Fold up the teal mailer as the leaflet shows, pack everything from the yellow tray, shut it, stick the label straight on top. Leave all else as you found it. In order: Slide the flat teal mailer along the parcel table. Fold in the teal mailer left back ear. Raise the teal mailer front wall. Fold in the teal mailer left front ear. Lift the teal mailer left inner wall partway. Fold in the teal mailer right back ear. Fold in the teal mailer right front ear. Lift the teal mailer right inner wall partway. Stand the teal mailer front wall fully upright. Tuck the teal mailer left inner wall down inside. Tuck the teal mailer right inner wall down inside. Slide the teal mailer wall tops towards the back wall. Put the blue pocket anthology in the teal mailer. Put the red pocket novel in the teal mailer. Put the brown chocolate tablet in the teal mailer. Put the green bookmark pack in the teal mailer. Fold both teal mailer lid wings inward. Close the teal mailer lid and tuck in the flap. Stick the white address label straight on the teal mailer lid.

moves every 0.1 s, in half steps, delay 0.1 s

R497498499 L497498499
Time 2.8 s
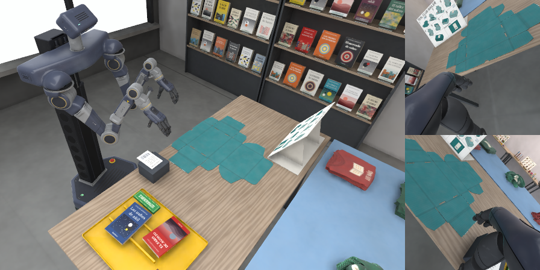C542 R458731518500600500594500465096t515488623i521606624m504606625r487607622l472604602e393744516 L460742603500600500406500535096t515512623i521394624m504394625r487393622l472396602e401758614

R497494499 L497492499e500494500
R497480499e500480500 L497480499e500480500
R497468499e500468500 L497468499e500468500
R497464499e500466500 L497466499e497466499
R497474499e499474498 L497474499e497474499
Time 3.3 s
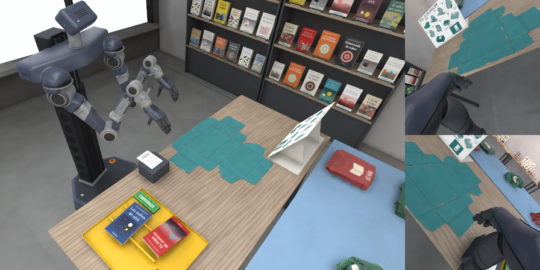C542 R458725518500600500594500465096t515488623i521606624m504606625r487607622l472604602e393738516 L459736603500600500406500535096t515512623i521394624m504394625r487393622l472396602e402752614

hold
hold
hold
hold
hold
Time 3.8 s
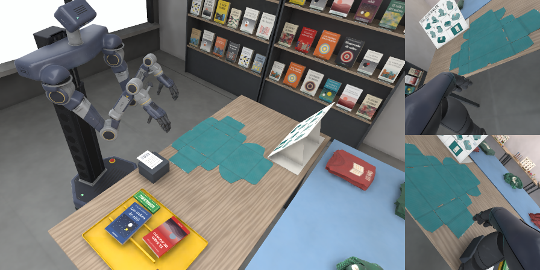C542 R458724518500600500594500465096t515488623i521606624m504606625r487607622l472604602e393737516 L459735603500600500406500535096t515512623i521394624m504394625r487393622l472396602e401751614

B500501500
B501506498
B503514494
B505522490
B506530488
B508537485
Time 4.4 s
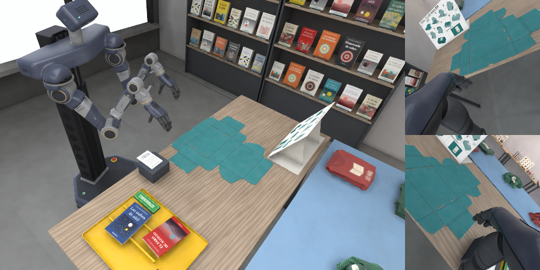C542 R460724521500600500593500463096t515488623i521606624m504606625r487607622l472604602e397737523 L464735606500600500407500537096t515512623i521394624m504394625r487393622l472396602e407751620

L500500504 B509544482
B511550479
B512554477
B513558476
B513562475
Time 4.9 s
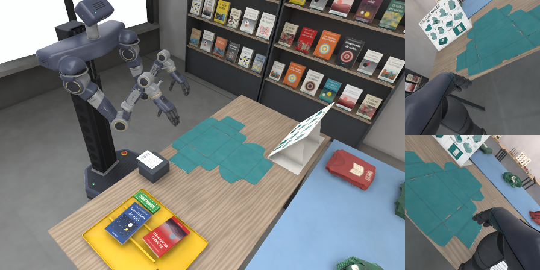C542 R472724535500600500590500456096t515488623i521606624m504606625r487607622l472604602e408737542 L481735620500600500410500544096t515512623i521394624m504394625r487393622l472396602e427751638

B514565474
B515566473
B515566472
B514565473
B514563474
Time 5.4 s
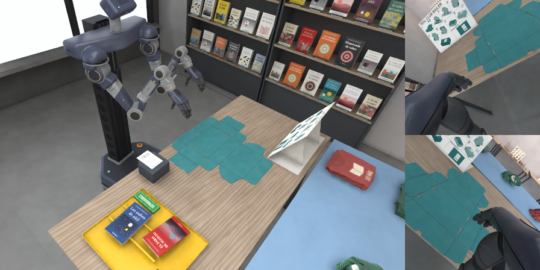C542 R488724553500600500585500447096t515488623i521606624m504606625r487607622l472604602e426737566 L507735636500600500415500553096t515512623i521394624m504394625r487393622l472396602e454751660

B514560475
B513556476
B511552478
B510547481
B508540484
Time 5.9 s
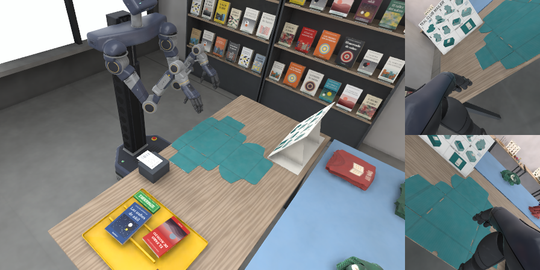C542 R504724566500600500580500440096t515488623i521606624m504606625r487607622l472604602e443737585 L530735647499600500420500560096t515512623i521394624m504394625r487393622l472396602e479751676

B507533486
B505526489
B504518493
B502510496
hold
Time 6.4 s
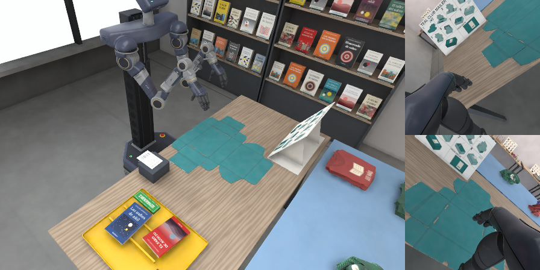C542 R512724573500600500577500437096t515488623i521606624m504606625r487607622l472604602e450737592 L541735653499600500423500563096t515512623i521394624m504394625r487393622l472396602e490751682

hold
hold
hold
hold
hold
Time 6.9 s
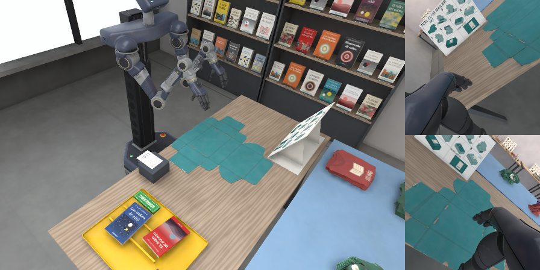C542 R512724572500600500577500437096t515488623i521606624m504606625r487607622l472604602e450737592 L541735652500600500423500564096t515512623i521394624m504394625r487393622l472396602e490751682

hold
hold
R492514463499498503500 L514508469504502500500
R487530426499496505500 L532518435506504499500
R487538410500496507500 L539522419507504500500
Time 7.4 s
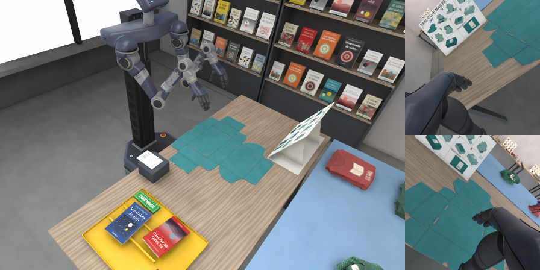C542 R511726567498600499578501437096t515488623i521606624m504606625r487607622l472604602e448738590 L544737648499600502423498564096t515512623i521394624m504394625r487393622l472396602e492750680

R488536412500498507500 L539522419506504499500
R487534415497498506500 L538522422508504498500
R486534416497496506500 L537522425508504498500
R486536416497496506500 L539522424506506499500
R486536413497496506500 L539522424506506499500
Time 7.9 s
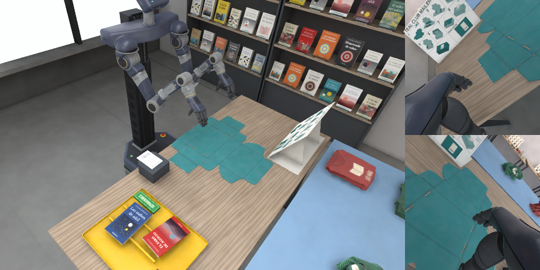C542 R508736543491600498580506440096t515488623i521606624m504606625r487607622l472604602e444739583 L555743627500600510426493567096t515512623i521394624m504394625r487393622l472396602e500747674

R486534413497496506500 L539522424506504499500
R486534416497496506500 L538522422505504497500
R486534416499498505500 L539520424505504497500
R486534416499498505500 L539520424508504498500
R487534415497496506500 L539522424508504498500
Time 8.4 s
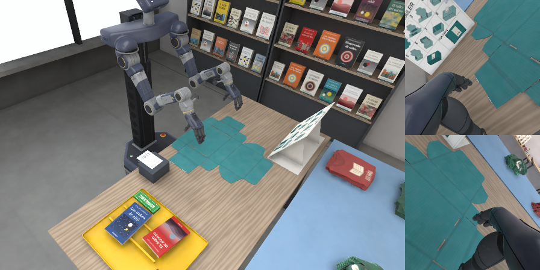C542 R504746519484599497581511442096t515488623i521606624m504606625r487607622l472604602e442736575 L566749606501599517429489570096t515512623i521394624m504394625r487393622l472396602e509740664

R487536415497496506500 L539522424506506499500
R488534417497496506500 L539522424506506499500
R488532424497496506500 L536520430505504497500
R491518452 L521510457
L506502487
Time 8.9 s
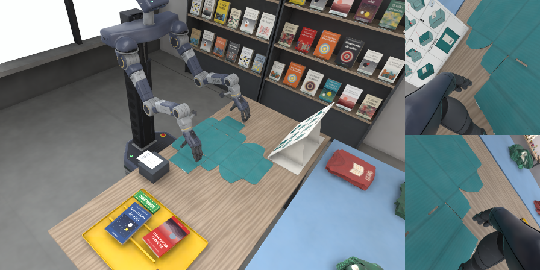C542 R501756497477597495582516445096t515488623i521606624m504606625r487607622l472604602e443730566 L576756586502597524432484571096t515512623i521394624m504394625r487393622l472396602e516729653

hold
hold
L499498503500500500500
hold
hold
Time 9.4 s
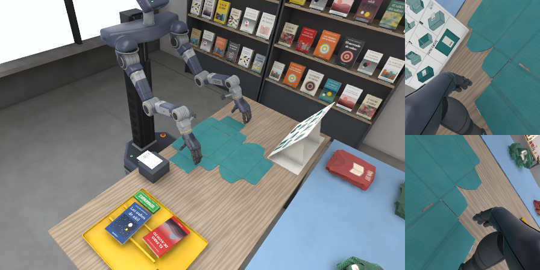C542 R501756497478597494582515445096t515488623i521606624m504606625r487607622l472604602e442730566 L576756586502597523432485572096t515512623i521394624m504394625r487393622l472396602e516729653

R503494501499500498500
R506488499496500498500e496494489
R510482497496500498500e488492479
R511478496497500495500e484490472
R512478497497498495500e479488468
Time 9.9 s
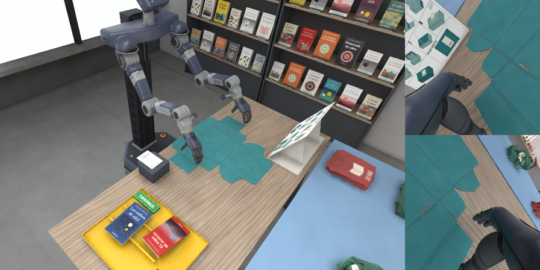C542 R503753496479598492583513445096t515488623i521606624m504606625r487607622l472604602e440729562 L576756586502597523432485572096t515512623i521394624m504394625r487393622l472396602e516729653

R511482498495498496500e473486465
R507488500e470484464
R502496503e469484463
R498504504503498501500e467482464
R491510505504500502500e466482466
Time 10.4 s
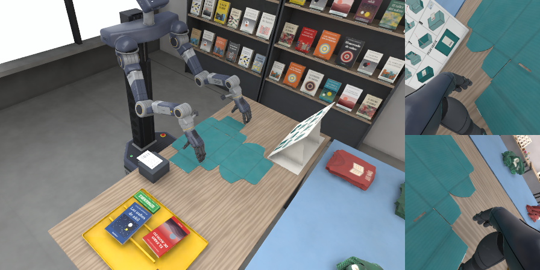C542 R505751495481598490583510446096t515488623i521606624m504606625r487607622l472604602e431726553 L576756586502597523432485572096t515512623i521394624m504394625r487393622l472396602e516729653

R487516505504502502500e468484473
R485518506504502502500e472486477
R485516506504502502500e479486480
R487512505504502502500e486490487
R492506502e493492492
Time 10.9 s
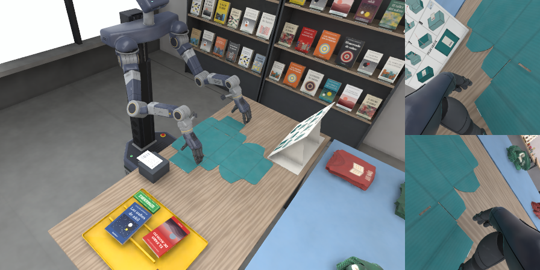C542 R502755496478597493582514445096t515488623i521606624m504606625r487607622l472604602e424723547 L576756586503597523432485572096t515512623i521394624m504394625r487393622l472396602e516729653

R497502502501500502500
hold
hold
hold
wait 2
R498496504
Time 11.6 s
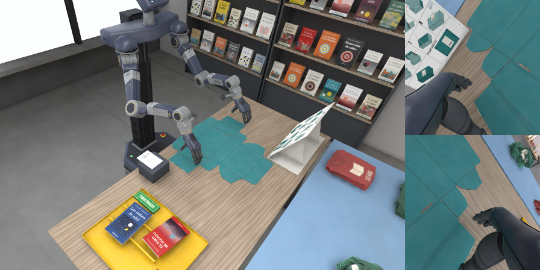C542 R501756496477597494582516445096t515488623i521606624m504606625r487607622l472604602e423722547 L576756586503597523432485572096t515512623i521394624m504394625r487393622l472396602e516729653

hold
hold
hold
Le510494506
L500498500e523490516
Le531486521
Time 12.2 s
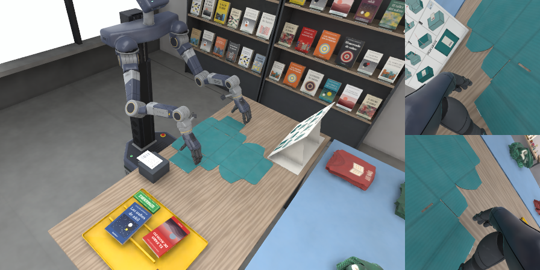C542 R501756497478597494582516445096t515488623i521606624m504606625r487607622l472604602e423722547 L576756586503597523432485572096t515512623i521394624m504394625r487393622l472396602e518728654

Le530484524
Le530482524
Le530480524
Le529478522
Le528476521
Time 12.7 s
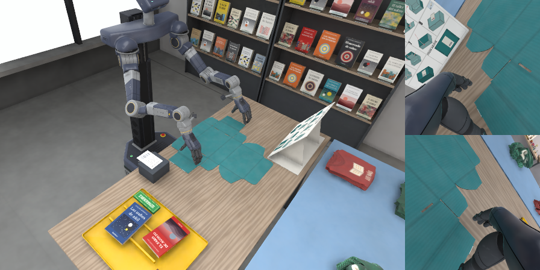C542 R501756497478597494582516445096t515488623i521606624m504606625r487607622l472604602e423722547 L576756586503597523432485572096t515512623i521394624m504394625r487393622l472396602e526724661

Le522480515
L499500503
hold
hold
hold
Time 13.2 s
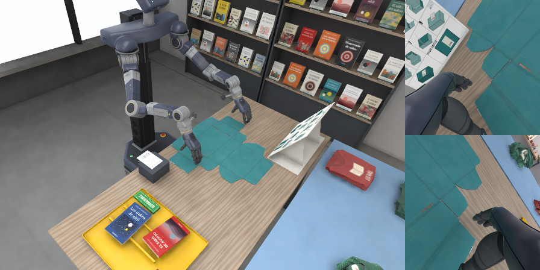C542 R501756497478597494582516445096t515488623i521606624m504606625r487607622l472604602e423722547 L576756586503597523432485571096t515512623i521394624m504394625r487393622l472396602e529721663

R504532507 L501532509
R508562509 L503564512
R505562509500498500500 L503562510
R499540510 L499540510
R487520526 L485520525
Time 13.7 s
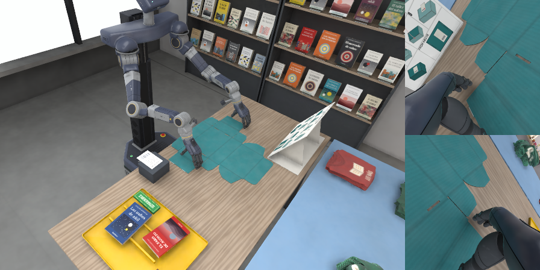C542 R502768498477597494582516446096t515488623i521606624m504606625r487607622l472604602e423726550 L577768588502597523432484572096t515512623i521394624m504394625r487393622l472396602e526726665

R478504545 L475504545
R472500556 L471500554500498500500e485528546
R473500557 L471500554e484526544
R474500555 L473500553e479526540
R476500554 L471500554e474526538
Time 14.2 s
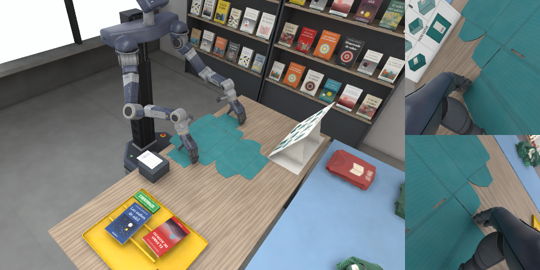C542 R496768511478597493583515446096t515488623i520607624m504607625r487607622l472604602e416735557 L570768600503597523431485571096t515512623i521393624m504394625r487393622l472396602e521734677

R476500554 L471500554i500502501e473526537
R474500555i501498501 L470500552e472526535
R474500555500498500500 L470500552e468524533
R476500551 L473500548i500502501e466522529
R484500532 L483500531e480512517
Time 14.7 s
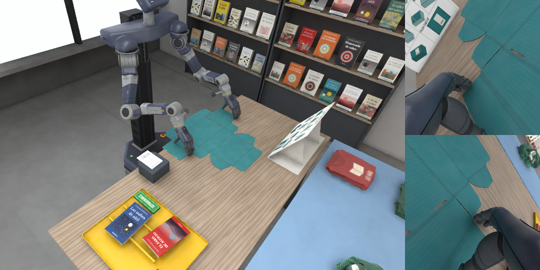C542 R489768526479597493583514446096t515488623i520606624m504607625r487607622l472604602e409742566 L563768614503597523431485571096t515512623i521394624m504394625r487393622l472396602e512742687

Le496502505
hold
R500500500501500502500 Li501501500
Ri501499500 L498500501i501500500
hold
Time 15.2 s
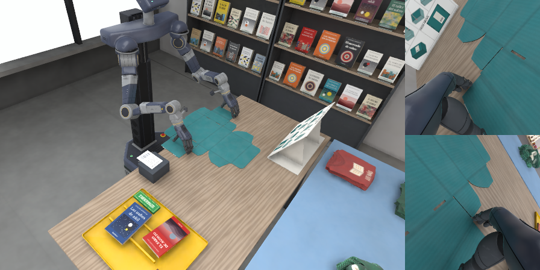C542 R489768527478597493583515446096t515488623i521605624m504607625r487607622l472604602e409742566 L562768616503597523431485571096t515512623i521397625m504394625r487393622l472396602e511742688

Ri501500500
L498500504i501497499
hold
Li500497499
hold
Li500498499
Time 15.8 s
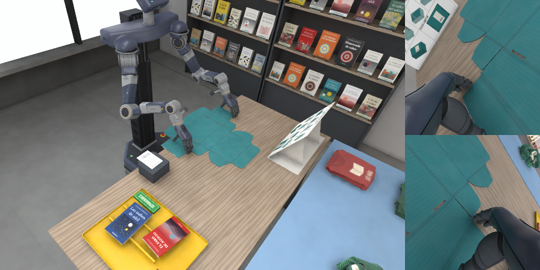C542 R489768527478597493583515446096t515488623i521606624m504607625r487607622l472604602e409742566 L562768616502597523431485571096t515512623i521394624m504393625r487393622l472396602e511742688

hold
R500484504500496500500t500508501i500496501m500491500r500492500l500494503 L504482500498498504500i499500500
R504456511499490498500t500504501i500494502m500499500 L515450494494496510500i500499500
R506452534499480494500t500509503i499490502m500496501r500492500l500494503 L522440490486492520500
R502476563498468489500t500509502i500490501m500497500e479514519 L521460488480488533500
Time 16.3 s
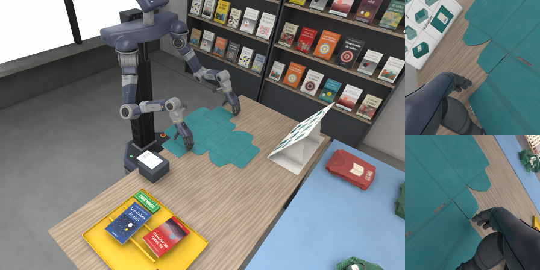C542 R490762530481598491587513453093t515493625i521599626m504603626r488599622l472598605e409742565 L564761614494598518430483570096t515512623i521395624m504394625r487393622l472396602e517738686

R497496585499460487500t500503500i500499499m500497500 L518478487475486540500
R495502591499458487500i500501499m500496500 L515482486473484541500
R496504588499460487500m500497500 L515484486473484541500
R498506587499460487500t500499499m500500499 L517486485473484541500
R496506588499458487500t500513502i500492501m500497500 L518488487473484541500
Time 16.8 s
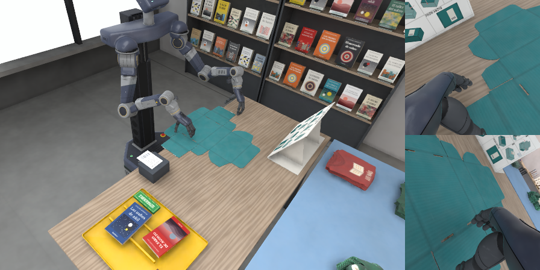C542 R490762553498599485599500489084t515497625i521596626m504597625r488597622l472597606e402749582 L568755609456589492430471565096t515512623i521395624m504394625r487393622l472396602e523734682

R496506588499458487500t500501500i500500499m500499500 L516488488473484541500
R496506588499460487500t500507500i500497500m500497500 L515488486473484541500
R496506588499460487500t500494498i500505499m500500499 L514490485473484541500
R498510568498468489500i500503500m500501500 L514494487475484540500
R498520532500484496500m500501500 L511502487477484539500
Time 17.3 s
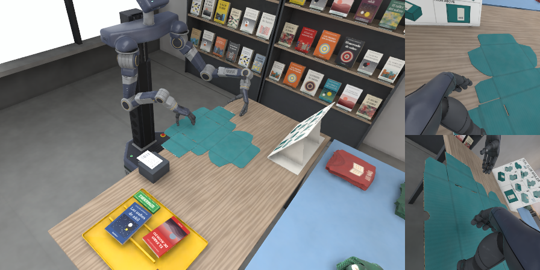C542 R491764576516598486596488525080t515500624i521595625m504596625r488597622l472597606e402753609 L571752604428560464434459564096t515512623i521395624m504394625r487393622l472396602e526730678

R497528506 L510506485477486536500
R496530498t500499500 L510508485477486536500
R498530497 L510508485477484536500
R497530499 L508508486477484536500
R497530499e508496525 L508508486477486536500
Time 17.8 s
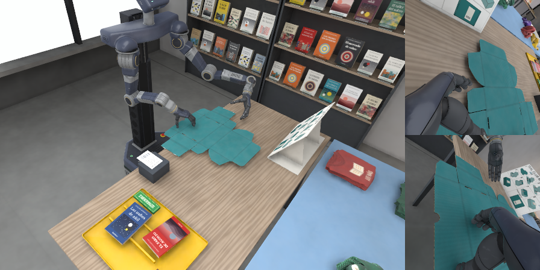C542 R491772576516598487596488526083t515498624i521596625m504596625r488597622l472597606e403752618 L574753599420522444442451565096t515512623i521395624m504394625r487393622l472396602e527728674

R498530501e507496524 L505508485477486536500
R499530498e505498513 L495506471482488529500
R499526498m501500502 L479504448
Rm501500503 L468502429
L463500424
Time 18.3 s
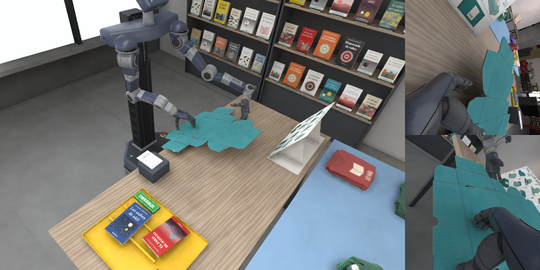C542 R491773577520597486595484527083t515498624i521596625m503596623r488596622l472597606e405751623 L570753586422499437447448567096t515512623i521395624m504394625r487393622l472396602e526727668

Rm501500504 L462498427
Rm501501504 L462498427e482508478
R483514494504500514500 L471498443
R453498488509500520500 L487496473
R434480483513500522500 L499494494
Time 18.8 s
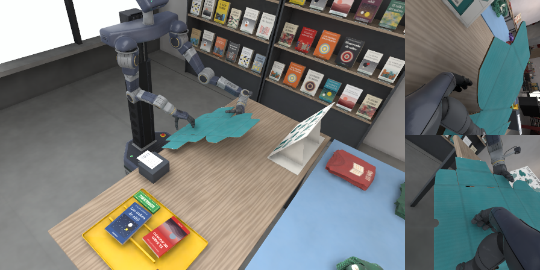C542 R487773576516598489595488527084t515498624i521596625m504599627r488597622l472597606e405751623 L563753573422499437447448567096t515512623i521395624m504394625r487393622l472396602e522729662

R428460484512502521500m501497501 L498490501
R425454486511502519500m500499499 L495488503
R426456485513500518500 L496490505
R462464483502496511500m499500498 L498492504
R524476481483490498500 L498496501
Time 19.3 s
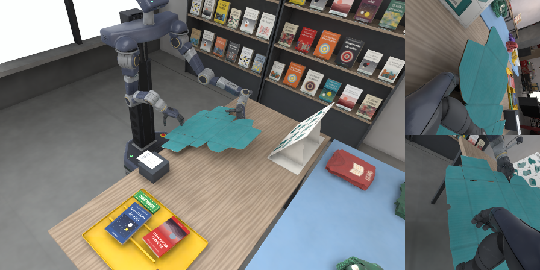C542 R470763571502600497596499527083t515498624i521596625m504596626r488597622l472597606e403753611 L563751573422499437447448567096t515512623i521394624m504394625r487393622l472396602e521730663

R569486483471486489500
R582490482467486487500
R582490482464486486500 L498498501
R582490482463486484500e503488422 Li500499500
R580494483466486485500
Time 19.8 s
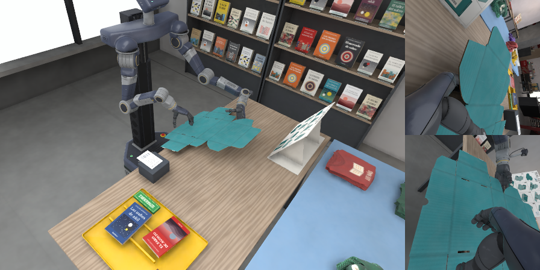C542 R492760565514594468592499540083t515498624i521596625m504596625r488597622l472597606e400751590 L563751573422499437447448567096t515512623i521394624m504394625r487393622l472396602e521730663

R573506483469486486500
R556520488476488486500
R529536495486494492500
R509544499
R500548500 Li499499499
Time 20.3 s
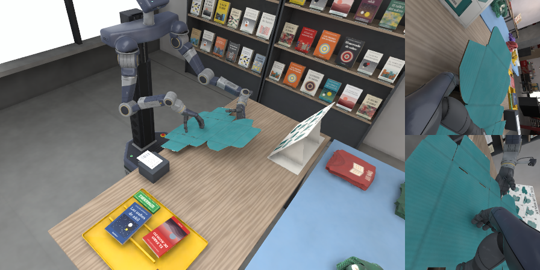C542 R505766561525585453588500547083t515498624i520596625m504596625r488597622l472597606e402751587 L563751573422499437447448567096t515512623i521395624m504394625r487393622l472396602e521730663

R498544501
R498532501499500503500
Li502498499
Li502497499
Li502496499
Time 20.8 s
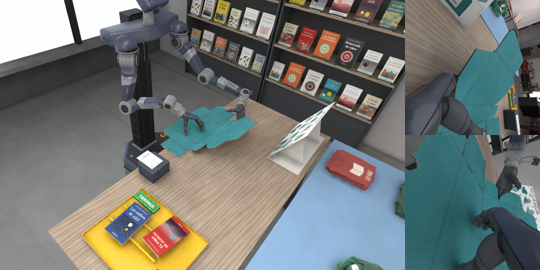C542 R505770561527584453588498547083t514497624i517596625m504596625r488597622l472597606e401752592 L563751573422499437447447567096t515512623i520396625m504394625r487393622l472396602e522730663

Ri505500500 L491488505498502492500i502496499
Rt502501500 L478472518492506479500i501497499
Rt503501501i506501501 L468460528488508468500i501499500
L464458530489508465500i501500500
R497516499i507501501 L462464529489508465500
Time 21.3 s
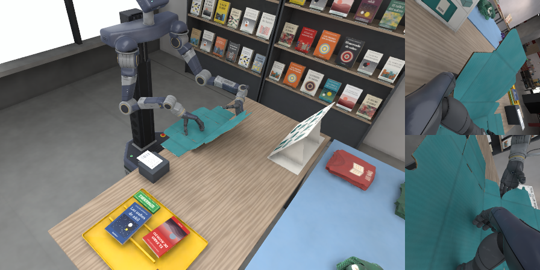C542 R505770561527584453588498547083t514497624i518595625m504596625r488597622l472597606e401752592 L557744578420510440441464572096t515512623i521392623m504394625r487393622l472396602e516737668

L461470532487508466500i501501500
Rt503501500i508501500 L458476536487508466500
Rt501503500i504500500m500499500 L457482537488508468500i500501500
Rt501507501i503497501m500498500 L453490539490510467500
Rt501508501i502496501 L453494542490510467500i500498499
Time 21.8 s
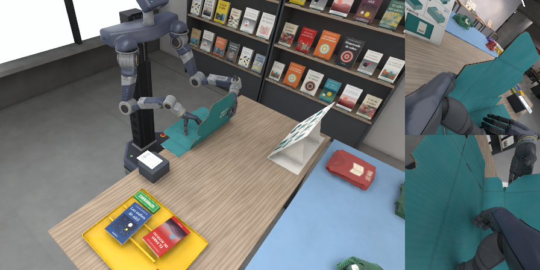C542 R505770561527584453589498546082t514498624i518596625m504595625r488597622l472597606e401752592 L546739588422529444440491579096t515512623i521397625m504394625r487393622l472396602e505744675

Rt501506501i502497501 L452498544496514470500i500497499
Rt502503500i503498500 L452502549507520473500i500496499
Rt502501500i503499500m500501500 L452506549513522474500i500496499
L454512548515522475500
Rt502501500 L466512536512516481500i500501500
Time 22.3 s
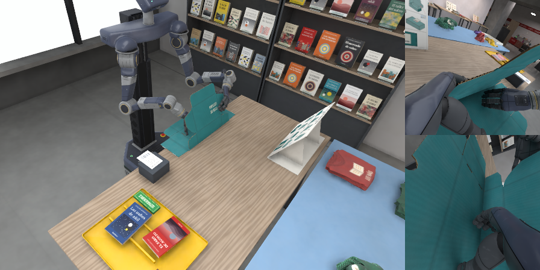C542 R505770561527584453588498547081t513499624i517596625m504595625r488597622l472597606e401752591 L533741602425552459453501588096t515512623i521394624m504392625r487391621l472396602e499748680

Rt502500500 L482506517507508491500m500502500
L508498493499498505500r500503501
Rm500501500 L528490469490488518500
Ri504500500 L543488454487482526500m500502501
L550492447489480529500m500500501
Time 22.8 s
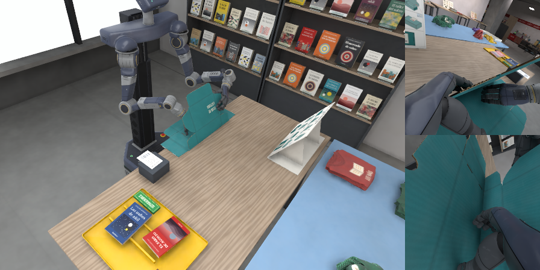C542 R505770561527584453588498547081t513499624i517595625m504595625r488597622l472597606e401752591 L537740598424545454449501586096t515512623i521398625m504394625r488394622l472396602e500747679

Rt502500500 L552496446495480531500i500495498
Ri504500501 L553500448501482534500i500494498m500499500r500499500
L552504451504484535500
L547510454509488534500i500497499e542472480
L543518459511490535500e542470480
